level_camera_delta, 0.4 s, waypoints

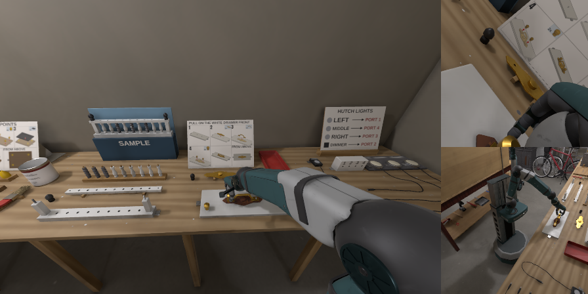R 42 547 469, 0 100 0, -27 0 96, 15, tips 16 26 125, 15 68 126, 7 44 70. Base. Head 12 31. Camera 1451, 0 52 86, 100 0 0

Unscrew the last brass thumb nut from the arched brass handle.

R500500500500500500485t497514497i502485497m500500500 B500500500 E500501
